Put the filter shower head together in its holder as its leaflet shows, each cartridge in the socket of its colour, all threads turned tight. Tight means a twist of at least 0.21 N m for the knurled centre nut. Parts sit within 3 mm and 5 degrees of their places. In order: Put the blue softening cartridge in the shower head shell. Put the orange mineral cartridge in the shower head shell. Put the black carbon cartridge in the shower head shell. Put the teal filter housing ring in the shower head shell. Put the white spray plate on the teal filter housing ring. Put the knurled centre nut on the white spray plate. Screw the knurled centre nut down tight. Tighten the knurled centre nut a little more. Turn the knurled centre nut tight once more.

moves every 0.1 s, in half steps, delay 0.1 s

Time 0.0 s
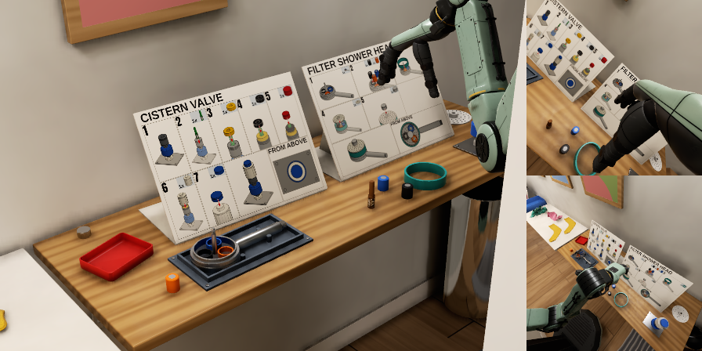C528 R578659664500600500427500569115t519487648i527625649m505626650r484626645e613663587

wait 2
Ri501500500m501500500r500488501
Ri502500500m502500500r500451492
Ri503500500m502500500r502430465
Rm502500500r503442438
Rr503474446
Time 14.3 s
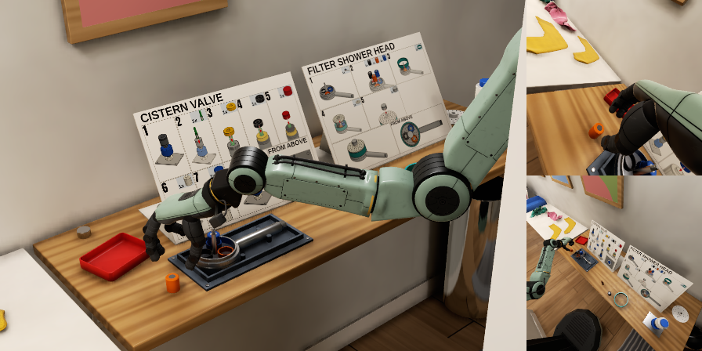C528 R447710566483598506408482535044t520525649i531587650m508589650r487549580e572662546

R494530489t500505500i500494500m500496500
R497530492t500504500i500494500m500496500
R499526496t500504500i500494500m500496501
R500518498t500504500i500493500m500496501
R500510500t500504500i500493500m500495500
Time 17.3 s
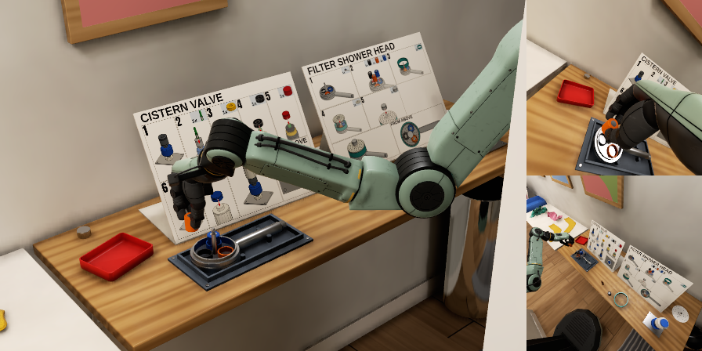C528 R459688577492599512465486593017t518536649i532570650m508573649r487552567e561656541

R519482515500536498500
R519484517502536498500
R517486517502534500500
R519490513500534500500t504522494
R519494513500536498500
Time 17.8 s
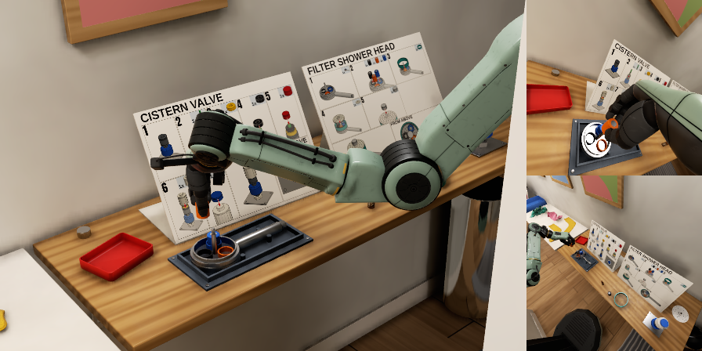C528 R464684581496599514495486599017t518536649i532570650m508573649r487552567e555651541

R519496515502536498500
R519502515502536500500
R519512513500534500500
R518522511500534498500
R520534509500534498500
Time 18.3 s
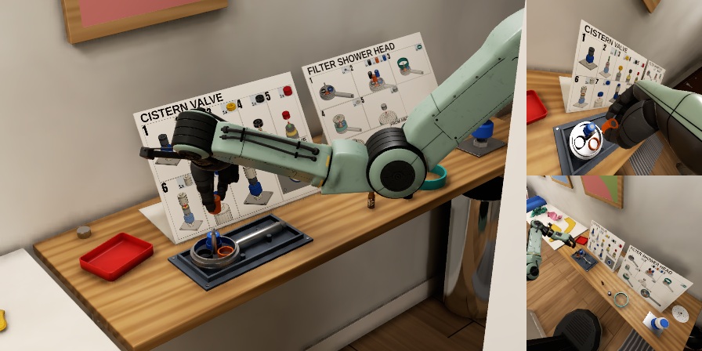C528 R469685584501599515528486595017t519535649i532570650m508573649r487552567e549645543

R514552508500526498500
R509566504500516498500t505522493m499492497
R504562501
R502556500
R500542500
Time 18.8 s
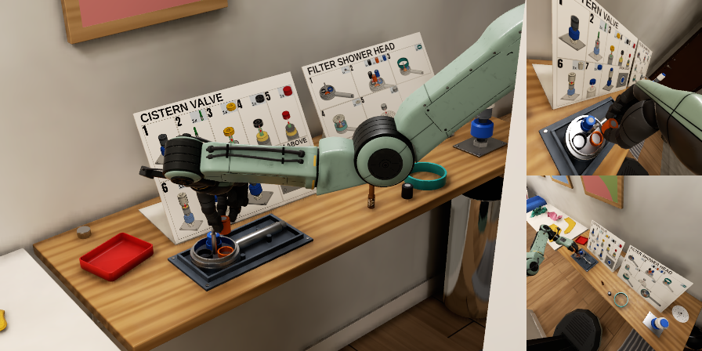C528 R472701586505599514544485588017t519536649i532571650m508573649r487552567e546642544

R500530500
R500516498
hold
hold
hold
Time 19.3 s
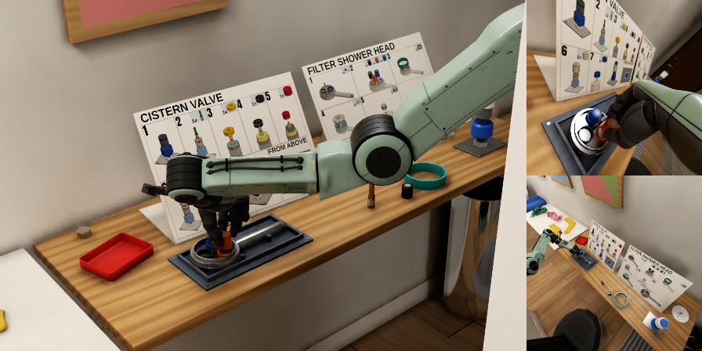C528 R472706585505599514544485589017t519536649i532571651m507573649r487552567e545642544

hold
R500502500
R500506498
R499508496
R500508498
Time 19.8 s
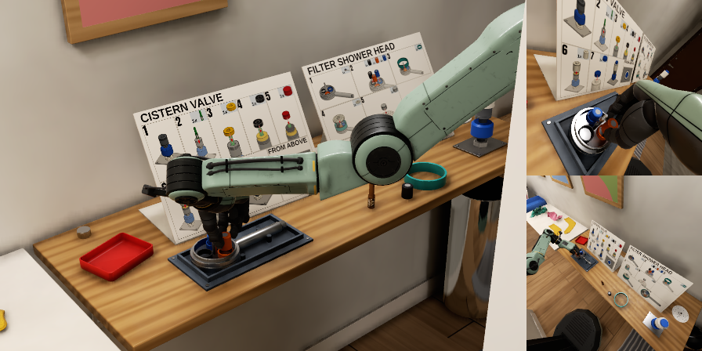C528 R472708585505599514544485589017t519536649i532571651m507573649r487552567e545641543

R500508500
R500508500
R500506500
R500506500
R500506500
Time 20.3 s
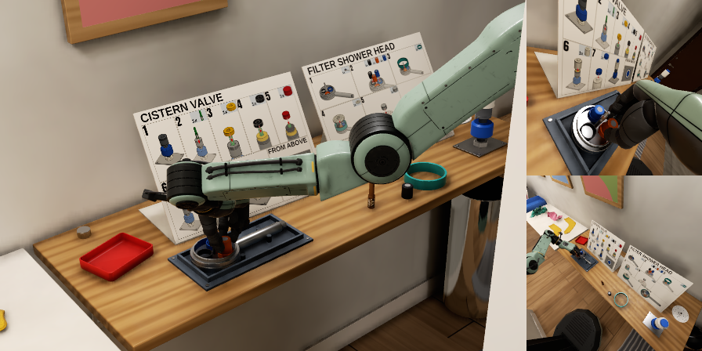C528 R472710585504599514544485589017t519536649i532571651m507573649r487552567e544641544

R500506500
R500506500
R500506500
R502506500
R502506500
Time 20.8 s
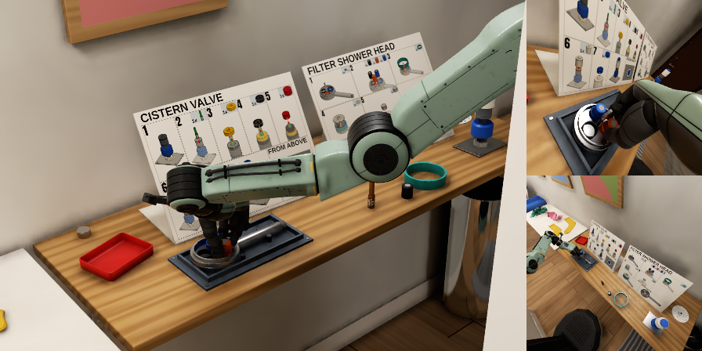C528 R472712585505599514544485589017t520536649i532571651m507573649r487552567e544640544

R500506500
R500508500
R500510500t503522493i496486495m500493497
R500500500
hold
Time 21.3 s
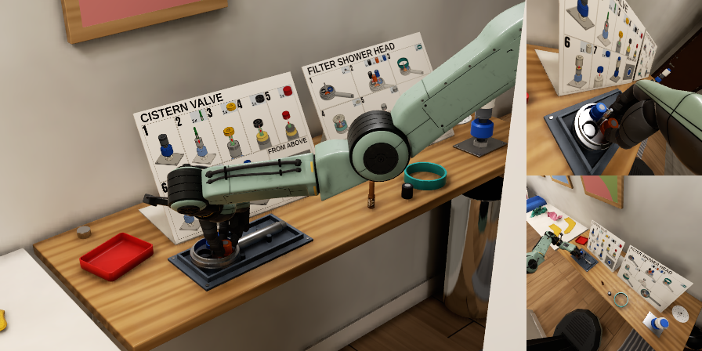C528 R472712585504599514544485589017t519536649i531571651m507573649r487552567e544640544

hold
hold
hold
hold
R500500500t502511497i499493498m500496499
R500498500t501500500i500499500m500499500
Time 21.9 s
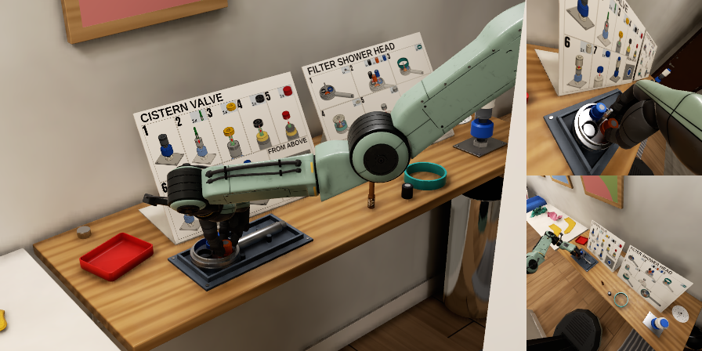C528 R472712585505599514544485589018t519536649i532572651m507573650r487552567e544640543

R500496500t500499500i500501500m500501500
R500496500
R500496500t500500499i499501500m500501500
R500496500i499501500m500501500
Rt500496500i500505500m500505500r500500501
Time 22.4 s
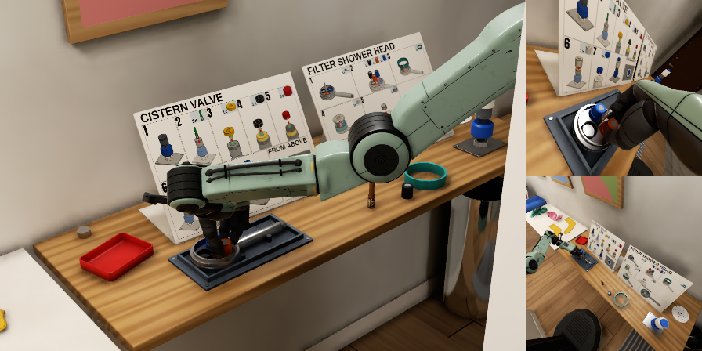C528 R472711585504599514544485589022t519534648i531574651m507575650r487552567e544640543

Rt500492500i500513499m500510499r500498505
Rt500494500i500510499m501508500r500499506
Rt500498500i500504499m501503500r500499506
R500496500i500501500m500501501r500499506
R500476500t501497500i500503500m500504500r500498505
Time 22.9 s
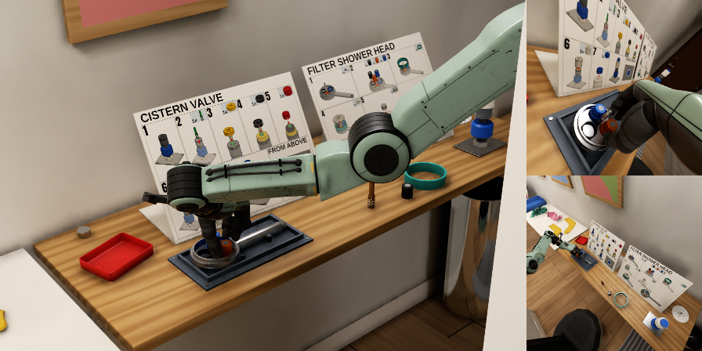C528 R472710585505599514544485589037t519528648i531584650m508584650r487550576e544641543

R500456500t501493500i500507500m500507500r500498504
R503440504500498502500i500507500m500507500
R510432508500496502500
R520442519499492504500r500500501
R528456530499488506500
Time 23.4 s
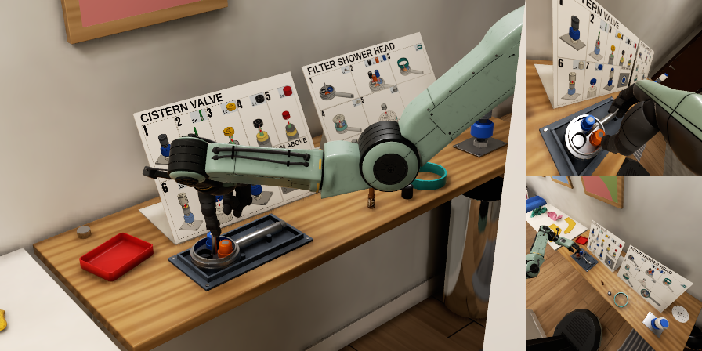C528 R474695587501599514541487590052t520521648i531592650m508592650r487548579e550647544

R537468536501486506500
R546478543499484506500
R557486547499482506500
R568490553499482506500
R580496561499480506500
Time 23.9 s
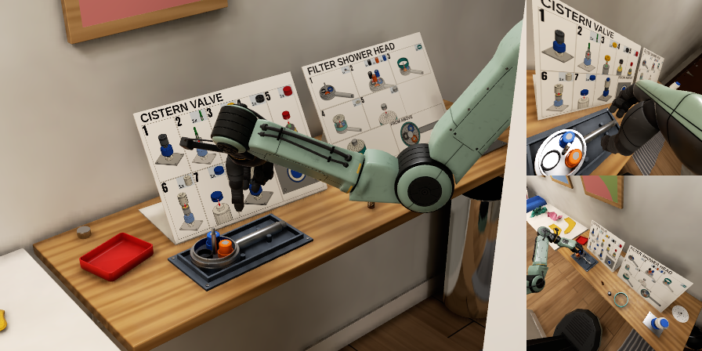C528 R488688598493599512527490596052t520521648i531592650m508592650r487548580e569661548

R589502565499478506500
R593504565499478504500
R591506563498480502500
R590508561498480502500
R592508559501480504500
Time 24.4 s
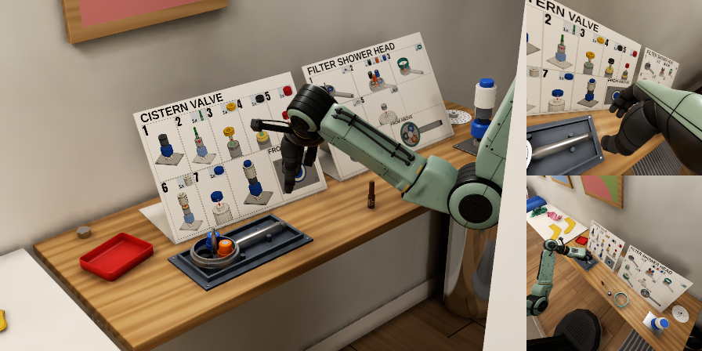C528 R515690617486599507504494600052t520521648i531592650m508592650r487548580e595671551

R593510556501482504500
R593510554500482502500
R593510554502482502500
R593512552504484501500
R590512551504486501500
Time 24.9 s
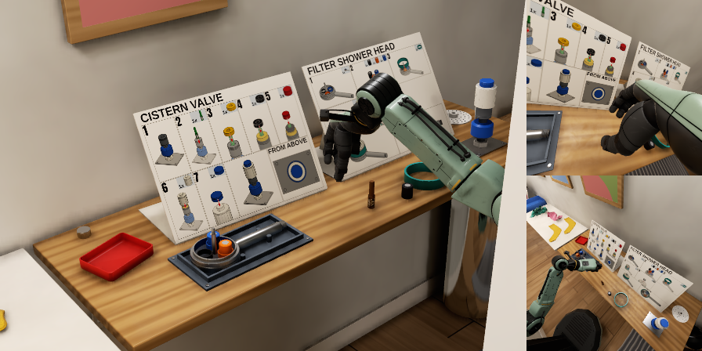C528 R539692631482598505488493599052t520521648i531592650m508592650r487548580e614674546

R590512547502488502500
R589514545504488501500
R587516545506488501500
R585518544504488501500
R585518542504490501500
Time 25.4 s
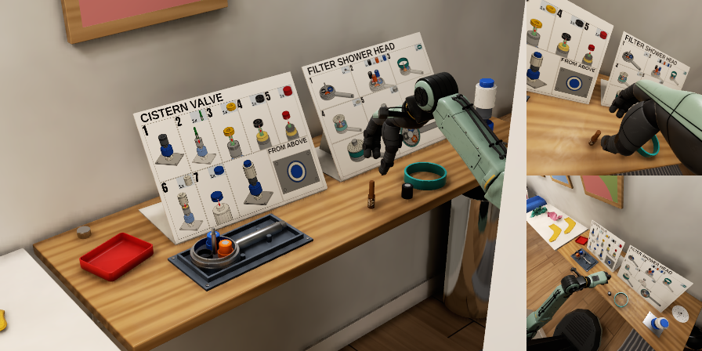C528 R564696644480598505475490596052t520521648i531592650m508592650r487548580e620675540

R582522538506492501500
R575526533507492503500
R564528527505494503500
R549530522504496501500
R525532514
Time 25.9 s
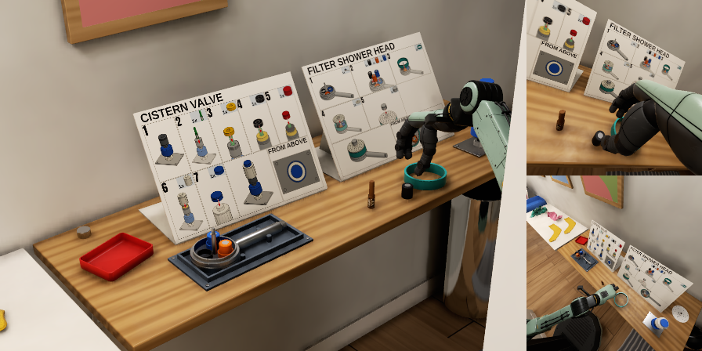C528 R583704652476597508468485593052t520521648i531592650m508592650r487548580e620675539

R507532503
R500520498
hold
R500500500
hold
R500500500500498500500
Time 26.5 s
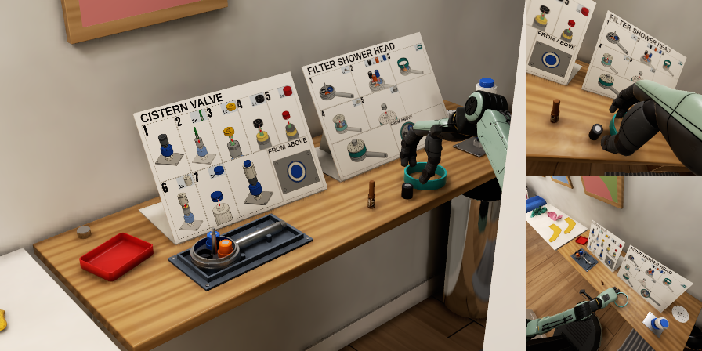C528 R584708653477597508468485593052t520521648i531592650m508592650r487548580e620675538

hold
R500500500
hold
Rt500501500i500498500m500498500
R491508497t500505500i500495500m500495500
R482516493i500495500m500495500
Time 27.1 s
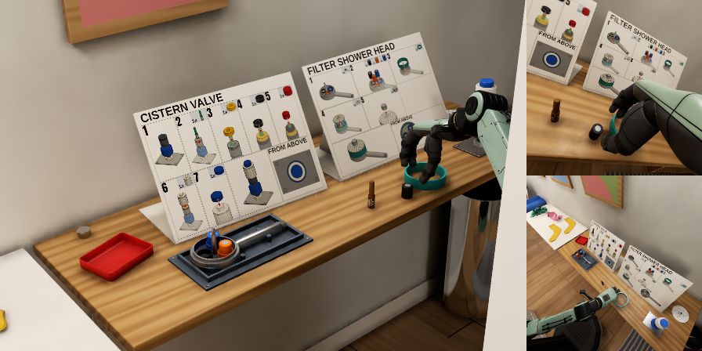C528 R583709653477597508467484593048t520522648i531590650m508590650r487548580e620675538

R480524491t500504500i500495500m500495500
R482530491t499503500i500495500m500495500
R486532492t499503500i500495500m500495500
R493526495t500503500i500495500m500495500
R498518498t500504500i500495500m500495500
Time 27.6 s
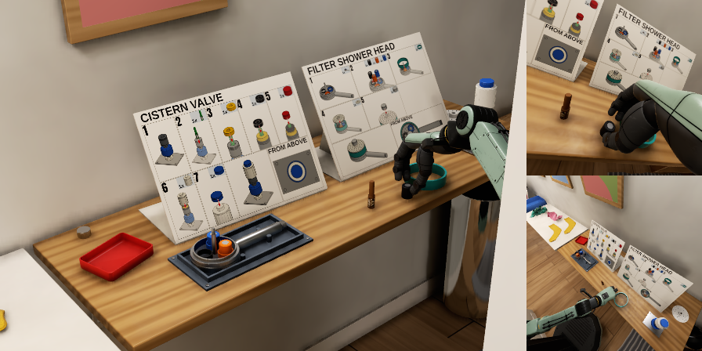C528 R579716651477597508467485593035t519528649i531582650m508581650r487548580e621675536

R500512500t500504500i500495500m500495500
Rt500504500i500494500m500495500
R500502500t500504500i500494500m500495500
Rt500504500i500494500m500495500
Rt500501500i500497500m500495500
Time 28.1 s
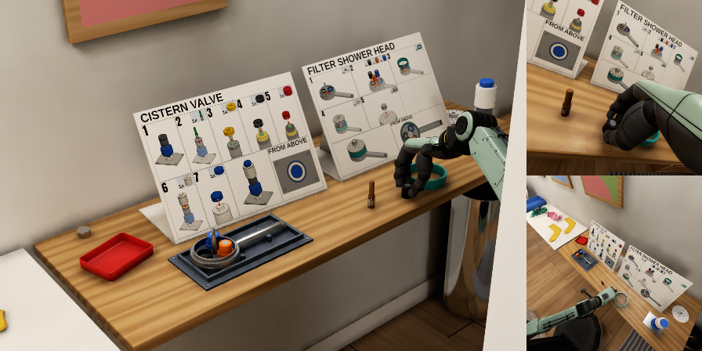C528 R579718651477597508467484593021t519533649i531573651m508573650r487548580e621675535

Rt500499500i499500500m500495500
Rt501507498i499495498m500497498r500500499
Rt501516496i499492497m500496497r500500497
Rt501517496m500496497r500500496
R500498500m500495498r500500496
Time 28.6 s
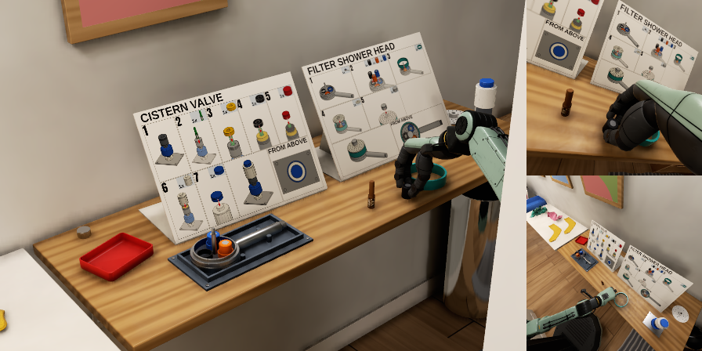C528 R579718651477597508467485593019t519534648i531572650m508572649r487548576e621675535

R500480500i498493498r500500496
R500458500i498492498r500500497
R487440494r500501497
R469430485498496500500m499494497r500501497
R451428476498492498500t502517495i498491497m499493497r500501497
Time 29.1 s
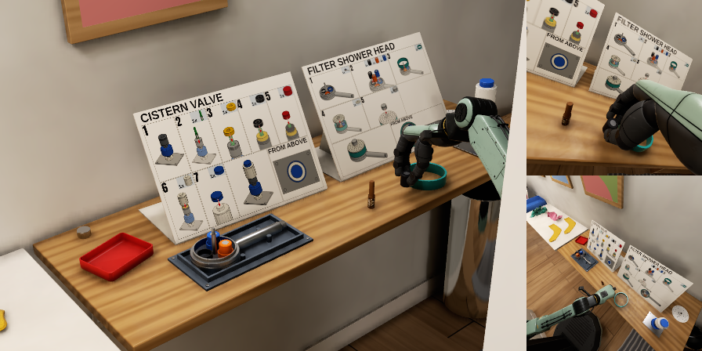C528 R575706649477597508466485593019t519534648i531572650m508572649r487549572e621675537

R437430469498490498500t502519495i498490497m500492497r500501497
R428440462498490500500t502520494i498489496
R422448459498488500500r500501498
R417458456498486500500m499491496r500502499
R415466454498488500500r500502499
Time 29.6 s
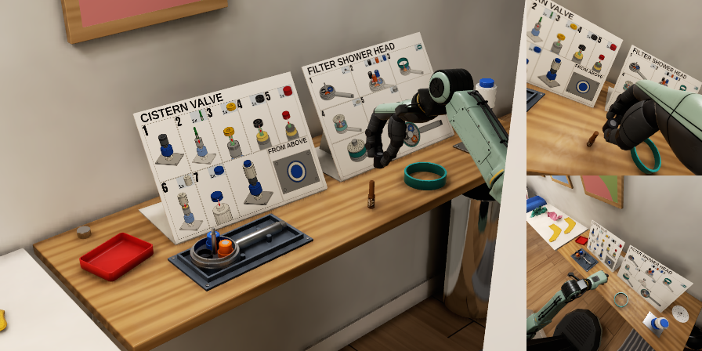C528 R555690639477597504457486589018t519535648i531572650m508572649r487551568e620675541

R413470455498488502500
R412472453498488502500
R412478451498488502500
R412480453498488502500
R412482451498488500500
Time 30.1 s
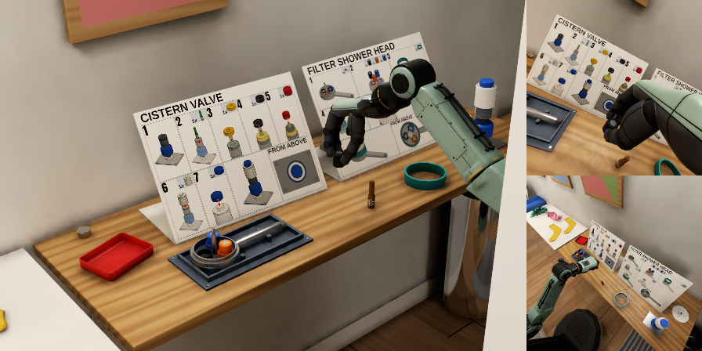C528 R528682624477597501447486583018t519535648i531572650m508571649r487552567e614674547

R412484451500488500500
R412486451500490502500
R414486448498490502500
R414486448498490502500
R414488448500492502500
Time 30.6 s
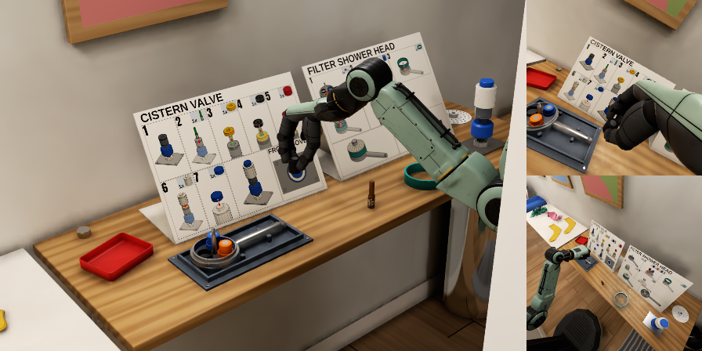C528 R506679611477597499440486579018t519535648i531572650m508571649r487552567e603673551

R414492448500492500500
R413494446498492500500
R413498446498492502500
R413504446500492502500
R416514448500494502500
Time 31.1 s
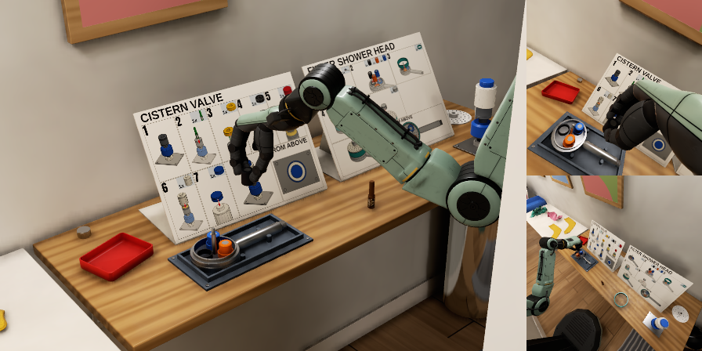C528 R481678596477597497434487574018t519535648i531572650m508571649r487552567e588669552

R417524448500494502500
R427544454
R440562462500496502500
R461572474
R479574487
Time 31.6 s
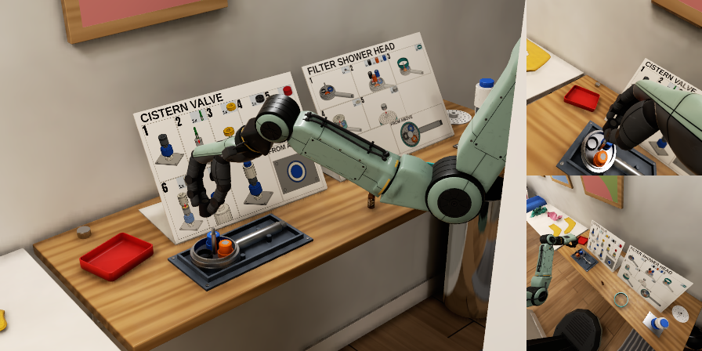C528 R462691585477597496431486571018t519535648i531572650m508571649r487552567e579666550

R493568497
R500558502m500493497
R505546503
R505536503
R502520502
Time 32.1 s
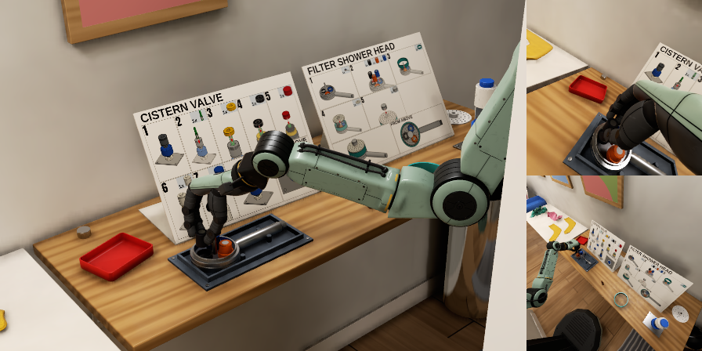C528 R461706584477597496431486571018t519535648i531572650m508571649r487552567e582667549

hold
hold
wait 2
R502502500
R502506500
R502508498
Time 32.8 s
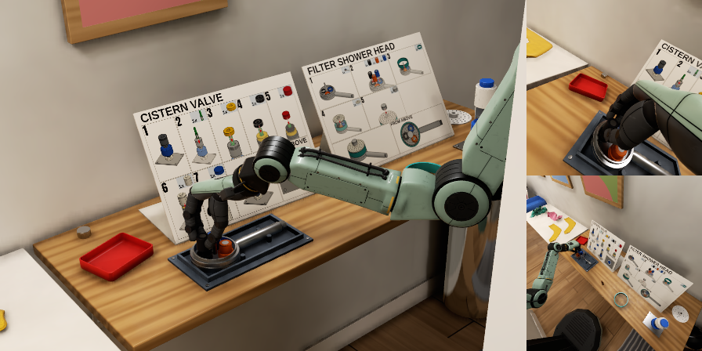C528 R462708584476597496431486571018t519535648i531572650m508571649r487552567e583667549

R500510498
R500510500
R500508502
R502506502
R502506500
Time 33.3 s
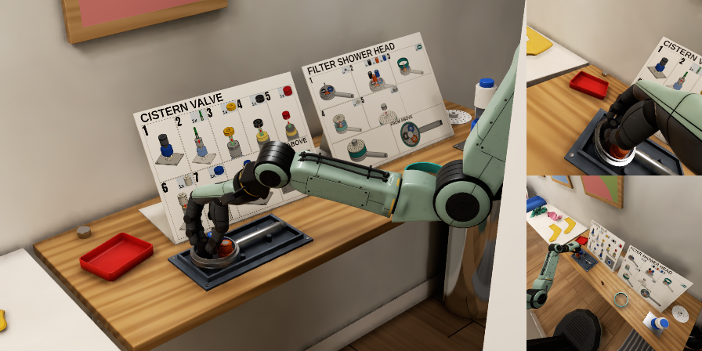C528 R462710584476597496431486571018t519535648i531572650m508571649r487552567e583667549

R500506500
R498506500
R500506500
R500506500
R500506500
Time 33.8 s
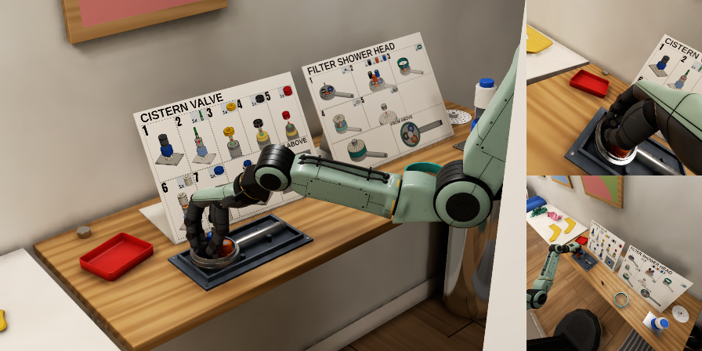C528 R462712584476597496431486571018t519535648i531572650m508571649r487552567e583667549

R500506500
R500508500
R500508500
R500508500
R500500500
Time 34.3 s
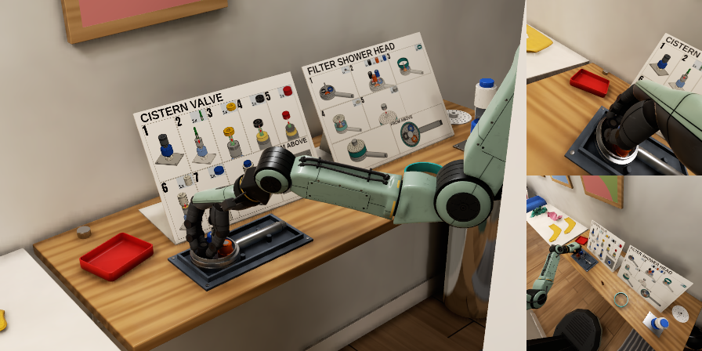C528 R462713584476597497431486571018t519535648i531572650m508572649r487552567e583667549

hold
hold
hold
hold
hold
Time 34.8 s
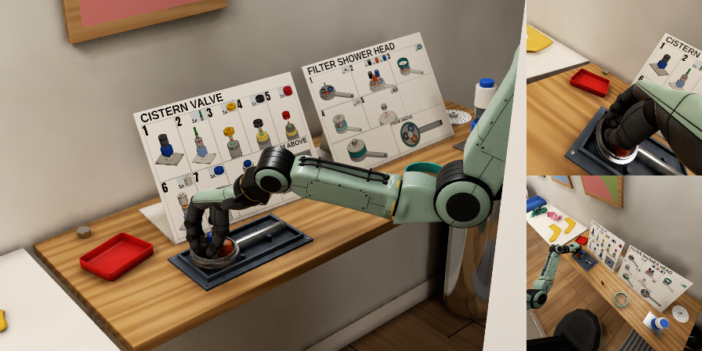C528 R462712584476597496431486571018t519535648i531572650m508572649r487552567e583667549

R500500500t501511497i499494498m500496498
R500498500t500501500i500499500m500499500
R500496500t500499500i500501500m500501500
R500496500
R500496500t500500499i500501500m500501500
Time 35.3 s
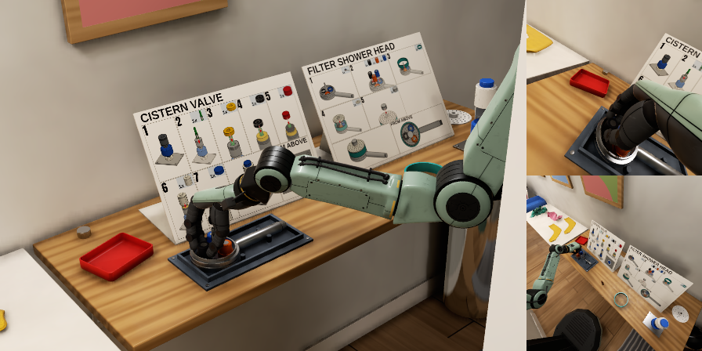C528 R462712584476597496431486571021t519533649i531573650m508573650r487552567e583667549

R500496500i500501500m500501500
Rt500496500i500505500m500505500
Rt500493500i500510499m500510499r500498505
Rt500495501i499508500m500509500r500497508
Rt500499500m500505500r500497508
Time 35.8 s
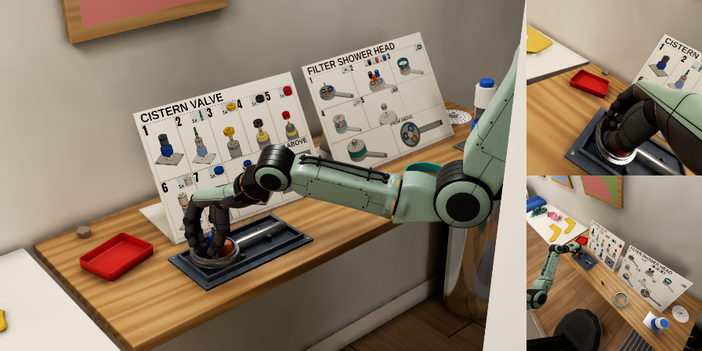C528 R462711584476597496431486571034t519528648i531581650m508581649r487551570e583667549

R500496500t500499500i500502500m500503500r500499506
R500476498t500496500i500505500m500505500r500500504
R500454500t500492501i500508500m500508501r500500503
R505432505500502500500t500490500i500510500m500510500
R516416511500506500500t500489500i500511500m500511500
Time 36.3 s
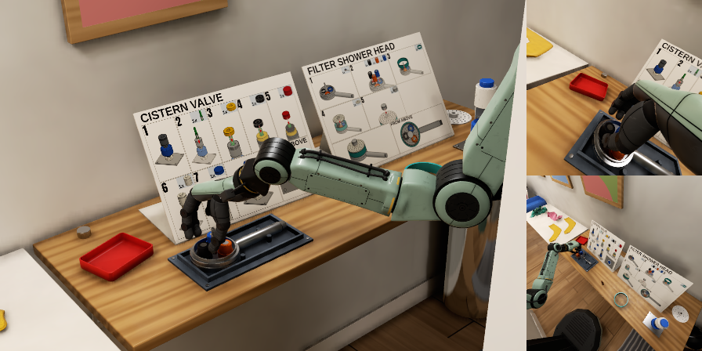C528 R462704584476597497432486571049t519522649i531590650m508590650r487549579e582667549

R537420526500514500500t500489500i500511500m500511500
R560432542498522500500t501489500i500511500m500511500
R576454551498530502500t501489500i500511500m500511500
R586474558498534502500t500489500i500510500m500511500
R590488559498534502500t500489500i500510500m500510500
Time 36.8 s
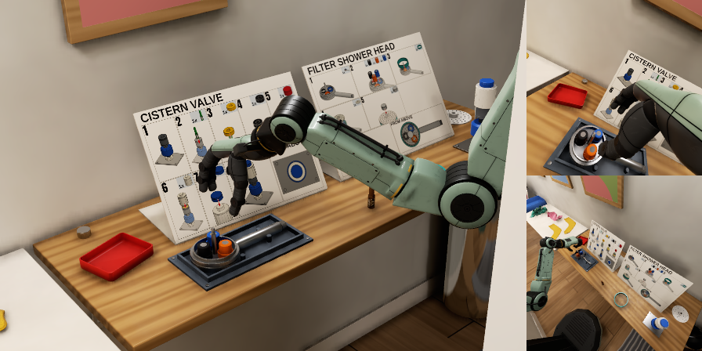C528 R479686596473596501450485585088t520503649i531609650m508609650r487549579e589669549

R590496561500536502500t500489500i500510500m500510500
R592500561500536500500t500489499i500510500m500510500
R592504561498536500500t500492499i499505500m500510500
R592508559498536500500i500505499
R592508559498536502500
